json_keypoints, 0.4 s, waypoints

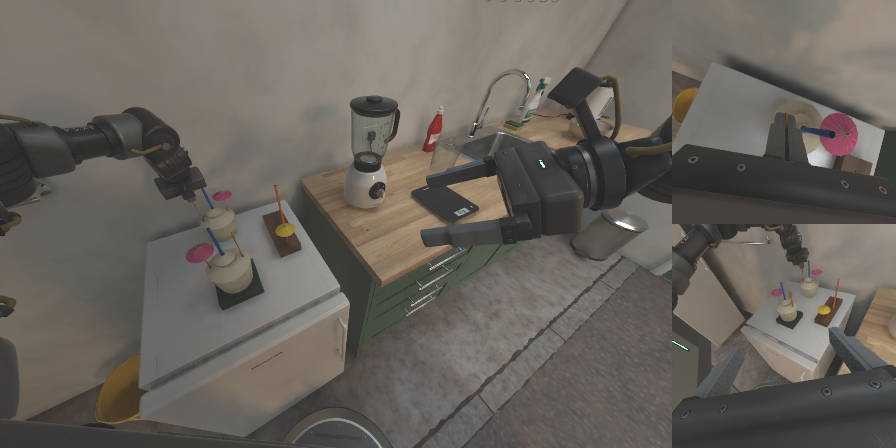R 368 -109 453, 23 84 -50, 97 -26 0, 110. L 677 513 196, 38 35 -86, 67 -74 0, 1. Camera 132 5 640, 71 5 -70, 7 -100 0
{"right": {"points": [340.5, -209.2, 512.7, 304.8, -91.7, 453.2, 430.3, -125.6, 452.8]}, "left": {"points": [631.7, 471.2, 298.9, 684.6, 504.9, 196.1, 670.2, 520.7, 196.1]}}

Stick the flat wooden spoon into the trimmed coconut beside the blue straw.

{"right": {"points": [340.7, -208.5, 512.0, 304.9, -91.0, 452.5, 430.4, -125.0, 452.1]}, "left": {"points": [631.5, 470.8, 286.7, 684.3, 505.2, 184.1, 670.8, 520.1, 184.1]}}
